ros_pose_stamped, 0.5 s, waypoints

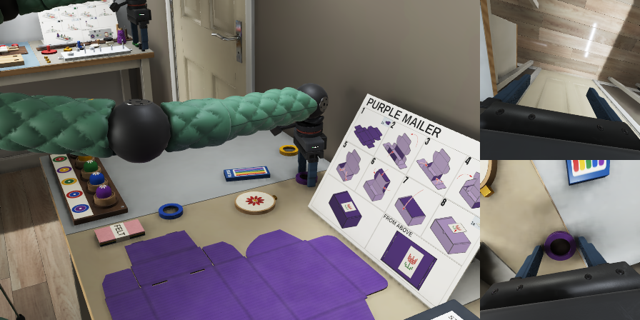R 1010 -385 14, 0 0 -100, 25 97 0, 70. L 810 416 232, 0 0 -100, 0 100 0, 110. Base. Camera 321 -1417 647, 39 81 -43, 90 -44 -1
right_pose: {position: {x: 1.0105, y: -0.3847, z: 0.0144}, orientation: {x: -0.128, y: -0.992, z: -0.001, w: 0.001}}
right_gripper: {position: 0.0700}
left_pose: {position: {x: 0.8101, y: 0.4161, z: 0.2324}, orientation: {x: 0.000, y: -1.000, z: 0.000, w: 0.001}}
left_gripper: {position: 0.1100}
base: {forward: 0.0000, left: 0.0000, turn_left: 0.000}

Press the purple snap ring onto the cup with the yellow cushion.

right_pose: {position: {x: 1.0103, y: -0.3849, z: 0.0188}, orientation: {x: -0.128, y: -0.992, z: -0.002, w: 0.001}}
right_gripper: {position: 0.0468}
left_pose: {position: {x: 0.8105, y: 0.4166, z: 0.2318}, orientation: {x: 0.000, y: -1.000, z: 0.000, w: 0.000}}
